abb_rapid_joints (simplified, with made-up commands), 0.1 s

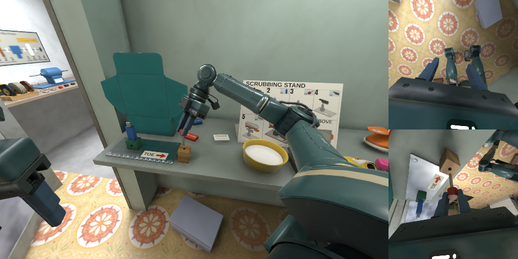R joints 83 59 -63 88 112 -94 123, 487 -266 141, 1 51 -86, -100 0 -1, 22. L joints 122 33 -88 117 -58 94 -113, 319 85 198, 1 0 -100, -32 -95 0, 66. Torso joints 254. Base. Head -35 31. Camera 103 -52 406, 71 -49 -51, -57 -82 0
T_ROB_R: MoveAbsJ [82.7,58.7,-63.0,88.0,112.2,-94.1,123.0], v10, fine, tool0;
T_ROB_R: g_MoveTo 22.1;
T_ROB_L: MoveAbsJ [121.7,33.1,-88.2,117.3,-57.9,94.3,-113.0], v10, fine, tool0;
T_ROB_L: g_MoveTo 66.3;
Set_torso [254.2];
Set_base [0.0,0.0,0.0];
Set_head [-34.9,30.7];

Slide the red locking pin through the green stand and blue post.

T_ROB_R: MoveAbsJ [85.7,55.7,-63.8,90.0,107.0,-94.5,125.5], v150, fine, tool0;
T_ROB_R: g_MoveTo 8.8;
T_ROB_L: MoveAbsJ [121.7,33.2,-88.2,117.3,-57.9,94.2,-113.0], v10, fine, tool0;
